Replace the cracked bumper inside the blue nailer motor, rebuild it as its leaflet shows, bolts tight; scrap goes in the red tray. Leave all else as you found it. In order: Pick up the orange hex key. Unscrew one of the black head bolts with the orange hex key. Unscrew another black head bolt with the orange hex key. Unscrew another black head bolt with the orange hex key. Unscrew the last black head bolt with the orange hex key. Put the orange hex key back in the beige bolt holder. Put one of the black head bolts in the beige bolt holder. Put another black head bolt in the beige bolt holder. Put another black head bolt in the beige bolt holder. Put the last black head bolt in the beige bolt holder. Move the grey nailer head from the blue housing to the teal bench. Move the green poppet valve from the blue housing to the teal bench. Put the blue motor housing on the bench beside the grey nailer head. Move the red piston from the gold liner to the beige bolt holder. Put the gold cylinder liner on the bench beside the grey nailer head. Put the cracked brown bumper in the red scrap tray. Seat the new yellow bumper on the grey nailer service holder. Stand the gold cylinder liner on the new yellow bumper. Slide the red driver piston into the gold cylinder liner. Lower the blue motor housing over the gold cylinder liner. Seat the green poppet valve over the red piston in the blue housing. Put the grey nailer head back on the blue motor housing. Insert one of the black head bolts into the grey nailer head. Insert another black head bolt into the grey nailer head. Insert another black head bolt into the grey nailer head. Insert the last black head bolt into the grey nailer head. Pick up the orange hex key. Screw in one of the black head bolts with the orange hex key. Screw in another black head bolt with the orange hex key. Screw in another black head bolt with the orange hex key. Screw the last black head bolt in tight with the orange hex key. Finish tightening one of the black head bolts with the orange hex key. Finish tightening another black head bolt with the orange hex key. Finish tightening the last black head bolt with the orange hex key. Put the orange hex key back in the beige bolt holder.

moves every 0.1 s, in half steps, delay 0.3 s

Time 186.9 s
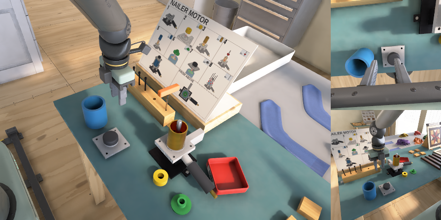C545 R480624380499600500562501421034e458506316

R593468450
R593468452e521506467
R591470452e525510469
R579478456e525512475
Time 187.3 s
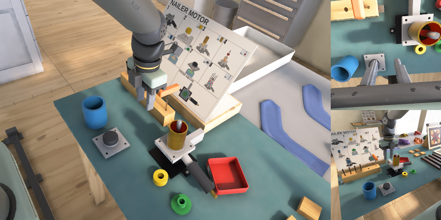C545 R500617369499600500562501421034e461505308

R563492466
R539510479
R516524492
R504518498
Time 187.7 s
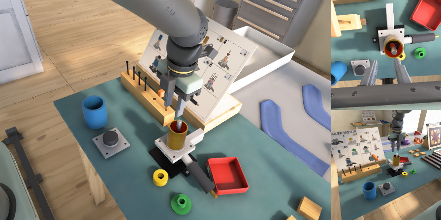C545 R519612359499600500562501421034e466507301

hold
hold
hold
R500510502
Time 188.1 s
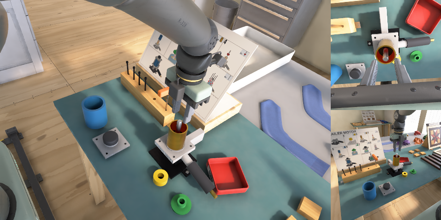C545 R522615357500600500562500421034e469510301

R500522502
R500536500
R500544500
R500538500
R500526500
